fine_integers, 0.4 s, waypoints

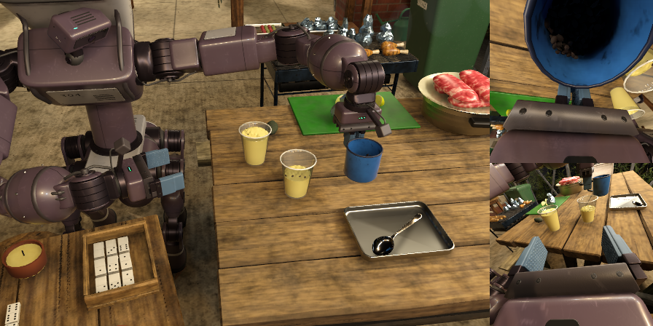R 700 262 126, -34 94 1, 94 34 0, 94. L 635 696 118, -2 -1 -100, 6 -100 1, 7. Camera 1495 348 684, -82 8 -57, 11 99 -1
70013,26249,12584,-9495,-13454,-9554,9372,63523,69606,11770,31270,874,-277,750

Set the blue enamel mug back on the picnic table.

69992,26244,12596,-9493,-13455,-9555,9400,58327,73825,7095,31064,3787,-199,0
